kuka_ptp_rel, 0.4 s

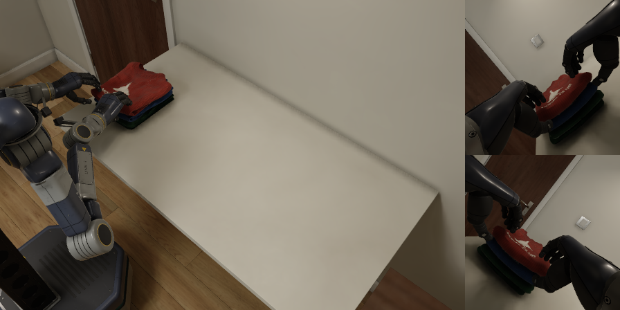R joints 89 32 -132 128 -25 -44 49, 429 -55 908, 58 22 -79, 74 28 62, 40, tips 15 19 124, 21 74 125, 4 74 125, -12 74 122, -28 77 109. L joints 85 35 -135 130 -37 -55 63, 422 70 907, 60 -14 -79, -77 18 -62, 40, tips 15 -19 124, 21 -74 125, 4 -74 125, -12 -75 121, -28 -77 110. Torso joints 536. Base. Camera -100 -1008 1897, 49 41 -77, 65 -76 0

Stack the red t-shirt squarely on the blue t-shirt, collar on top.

R: PTP_REL {A1 -2.10, A2 3.91, A3 -1.79, A4 4.41, A5 -2.75, A6 -4.62, A7 4.68}
R: GRIP(39.2)
L: PTP_REL {A1 -0.81, A2 1.23, A3 -2.84, A4 4.03, A5 -1.80, A6 -4.82, A7 0.66}
L: GRIP(39.6)
